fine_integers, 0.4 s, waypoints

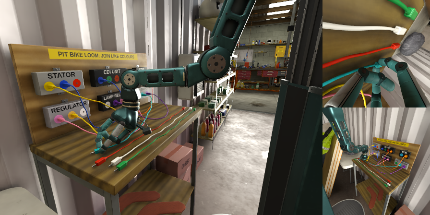R 502 163 9, 41 62 -67, 37 56 74, 20, tips 0 29 107, 13 8 153, -9 5 150. Base. Camera 203 560 267, 25 -93 -27, -97 -25 -2
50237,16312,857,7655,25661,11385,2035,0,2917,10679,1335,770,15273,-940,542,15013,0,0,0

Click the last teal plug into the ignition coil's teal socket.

50188,16295,688,7672,25695,11346,574,0,2924,10672,-276,-335,14166,60,43,14414,12,0,2
